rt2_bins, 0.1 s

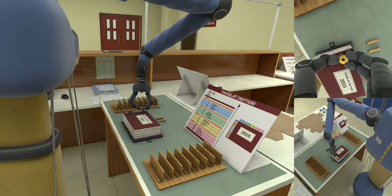R 393 -485 890, 0 0 -100, -12 -99 0, 13, tips 0 -21 158, 15 15 159, -15 15 160. Base. Camera -664 -379 1333, 94 -12 -33, -12 -99 3

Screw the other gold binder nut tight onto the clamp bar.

0 128 128 127 128 128 91 255 128 128 128 128 128 128 128 128 128 128 128 128
